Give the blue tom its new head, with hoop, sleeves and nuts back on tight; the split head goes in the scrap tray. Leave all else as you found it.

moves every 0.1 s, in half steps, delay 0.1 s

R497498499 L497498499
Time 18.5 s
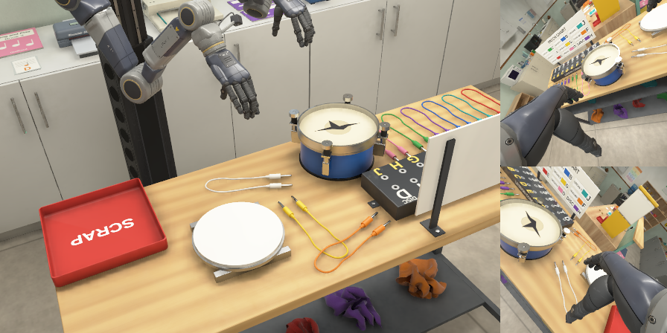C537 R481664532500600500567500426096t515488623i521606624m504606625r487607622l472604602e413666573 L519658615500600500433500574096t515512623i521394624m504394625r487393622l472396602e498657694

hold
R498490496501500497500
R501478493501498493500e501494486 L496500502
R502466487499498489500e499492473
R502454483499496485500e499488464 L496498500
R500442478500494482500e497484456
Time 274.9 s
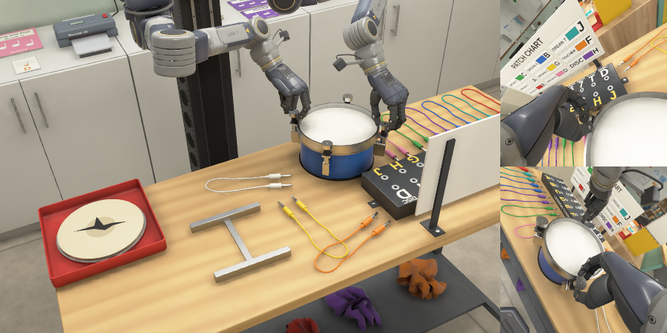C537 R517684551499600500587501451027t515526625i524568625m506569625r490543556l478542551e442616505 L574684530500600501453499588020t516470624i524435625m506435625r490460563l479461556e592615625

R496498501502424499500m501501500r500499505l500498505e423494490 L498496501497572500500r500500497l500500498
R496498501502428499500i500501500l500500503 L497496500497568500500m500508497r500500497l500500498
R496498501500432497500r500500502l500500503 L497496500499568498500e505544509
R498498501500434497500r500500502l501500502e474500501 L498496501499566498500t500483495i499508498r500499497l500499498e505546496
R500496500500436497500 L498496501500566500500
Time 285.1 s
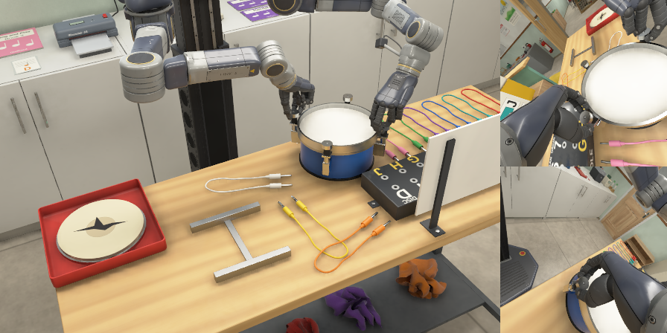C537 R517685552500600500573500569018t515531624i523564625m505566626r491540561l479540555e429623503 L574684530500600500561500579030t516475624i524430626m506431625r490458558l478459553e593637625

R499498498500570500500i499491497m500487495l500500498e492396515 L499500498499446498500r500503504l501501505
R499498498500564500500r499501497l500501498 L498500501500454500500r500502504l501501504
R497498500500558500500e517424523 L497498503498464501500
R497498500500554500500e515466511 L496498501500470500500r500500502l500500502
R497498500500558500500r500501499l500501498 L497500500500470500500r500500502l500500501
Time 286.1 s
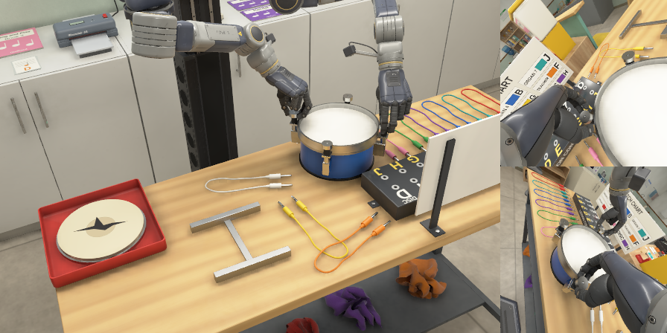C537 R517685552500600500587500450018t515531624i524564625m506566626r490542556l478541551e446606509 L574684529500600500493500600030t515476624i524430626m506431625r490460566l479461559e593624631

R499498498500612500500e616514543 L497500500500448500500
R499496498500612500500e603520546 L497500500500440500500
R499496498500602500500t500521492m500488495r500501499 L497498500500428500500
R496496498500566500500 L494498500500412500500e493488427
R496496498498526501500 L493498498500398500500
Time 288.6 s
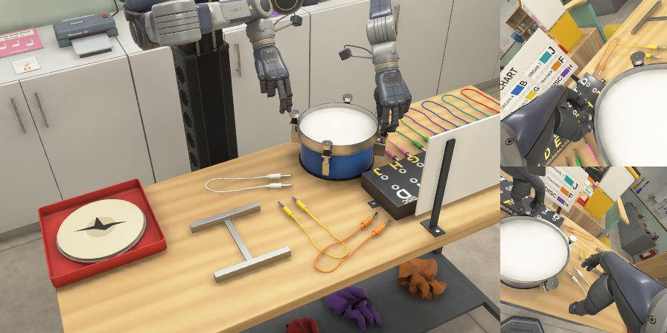C537 R504669544501600500531499405093t515494624i524602625m506602626r490540564l478540556e448601511 L574684530500600501500499600018t517469624i524437625m506435624r490460559l479460554e593620631

R439476468501488502500r500500502e403518470 L500496500497570500500r500499498l500499498e503546495
R435478464501486502500m500501500l500500502e390518479 L500496500500574500500
R427478458500484500500e368540481 L500496500500584500500
R417478453500482500500l501500502e347566491 L499496498500594500500t498481493r499499499l500499499
R408478448500480500500e324570519 L500496497500602500500
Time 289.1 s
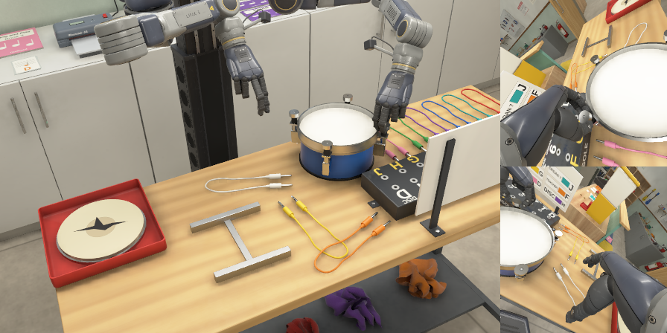C537 R486663533501600500545500411096t515488623i524606624m506606625r490540566l478540559e414611506 L574684530501600500568500573018t517469624i524437625m506435624r490459557l478459552e593633624

R403480446498478501500 L499496498500606500500
R403482446498478501500 L499496498500608500500r500499499e473496386
R408484448500480500500 L497496497500608500500
R420486456500484500500 L497496497502610499500
R439490466498488501500e432550574 L497496497502604499500e446478388
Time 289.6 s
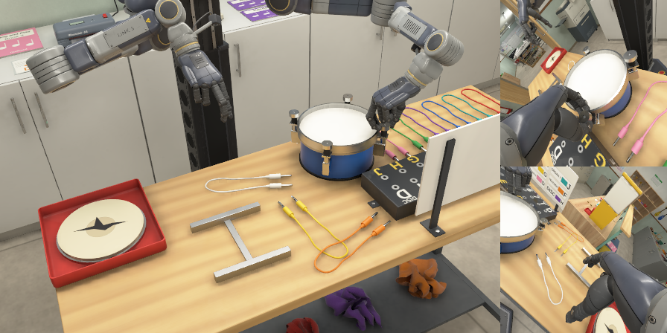C537 R462658519501600500561499420096t515488623i524606624m506606625r490540566l479540559e372632526 L575685530500600499598499482018t517469624i524437625m506435624r490458556l478458551e585633595

R465496480498492501500 L496496498503568500500
hold
L494496500500506500500t496481493
R500498503
hold
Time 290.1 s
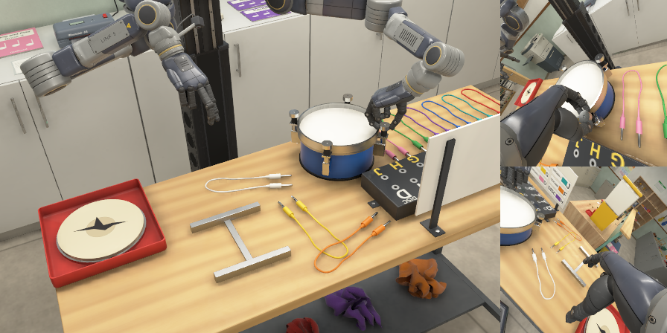C537 R458657517501600500563499423096t515488623i524606624m506606625r490540566l479540559e367635532 L575685530500600500589500454018t517469624i524437625m506435624r490458556l478458551e580631587

hold
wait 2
Lt495481493
hold
hold
Lt495482494i498508498m500509497
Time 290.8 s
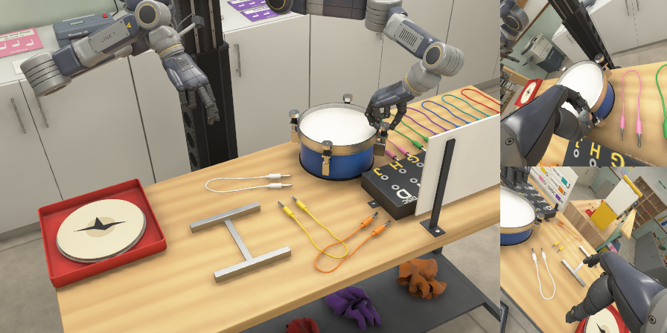C537 R458657517501600500563499423096t515488623i524606624m506606625r490540566l479540559e367635532 L575685530500600500589500454018t517469624i524437625m506435624r490458556l478458551e580631587

L494496500500498500500t497491498i499504499m500504499
L494494500500496500500t500501500i501500500m500500499
L494494500500496500500t500501500i500499500m500499500
L494490500502496499500t500502500i500497500m500497500
L496478501502496499500t499503500i500496500m500496500
L495464507500494500500t499509500i500491500m500491500r500501502l500501502
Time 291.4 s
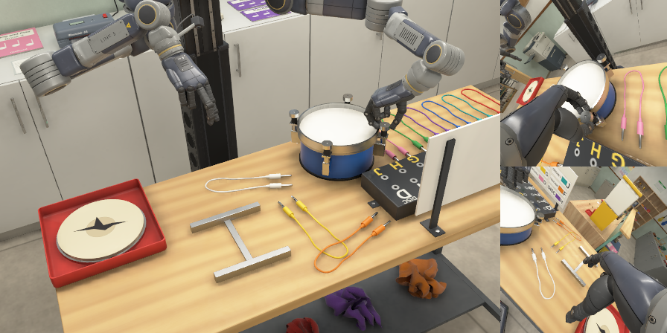C537 R458657517501600500563499423096t515488623i524606624m506606625r490540566l479540559e367635532 L574683529500600500590500456024t517473624i524434625m506433625r490458556l478458551e581630587

L486454530500486500500t498518499i500484500m500484500r500501504
L475450553500476500500t499523500i500478500m500478501r500501503l501502505e540482577
L467448576500468500500t499525500i500475500m500475500r500501506l500501504e546484603
L458450589500464500500t500522499i499478499m500478500l500500503e541488615
L453452593500462500500r500501504l500500502e531492621
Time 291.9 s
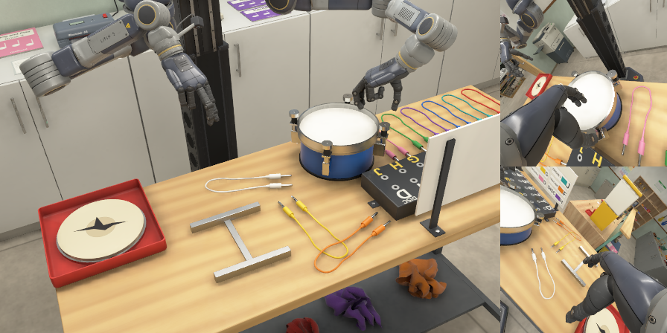C537 R458658517501600500563499423096t515488623i524606624m506606625r490540566l479540559e367635532 L568670541501600500597499475083t515502625i524404626m506403625r490460562l478460556e590626609

L452454594501462502500t500506499i500494499m500494500r500500502e519490623
L452456594501462502500r500500502l501500501e508488620
L453460590501464502500l501500501e498488615
L463468574500470503500e492492592
L473478555500478503500l500501501e489492567
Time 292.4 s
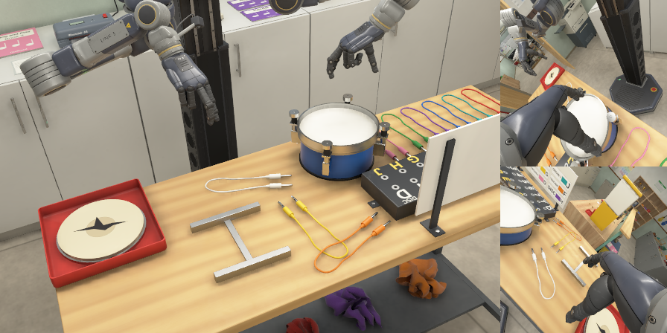C537 R458657517501600500563499423096t515488623i524606624m506606625r490540566l479540559e367635532 L556659566501600500600499509096t515512623i524394624m506394625r490460566l479460558e592623640

L485488529501488502500
hold
hold
hold
hold
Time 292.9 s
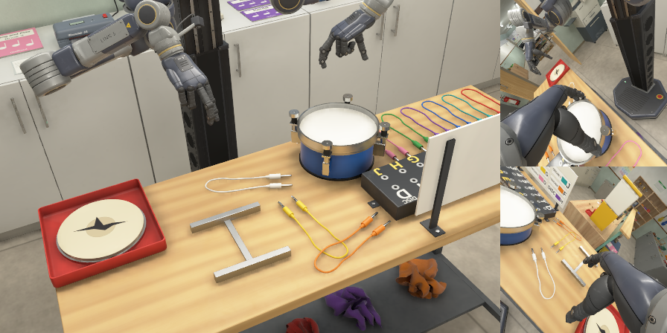C537 R458657516501600500563499423096t515488623i524606624m506606625r490540566l479540559e367635532 L553657570500600500599500517096t515512623i524394624m506394625r490460566l478461559e591622645

L498500504
hold
hold
hold
hold
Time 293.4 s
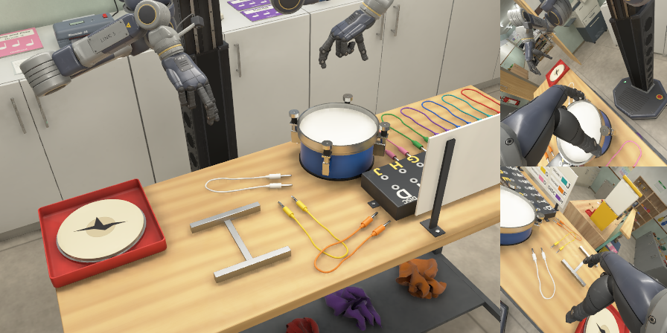C537 R458657517501600500563499423096t515488623i524606624m506606625r490540566l479540559e367635532 L553657571500600500599500517096t515512623i524394624m506394625r490460566l478461559e591622645

hold
hold
hold
hold
hold
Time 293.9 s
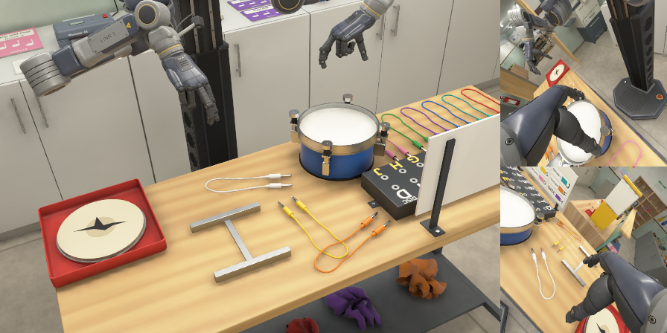C537 R458657517501600500563499423096t515488623i524606624m506606625r490540566l479540559e367635532 L553657571500600500599500517096t515512623i524394624m506394625r490460566l478461559e591622645

hold
hold
hold
hold
hold
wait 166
done
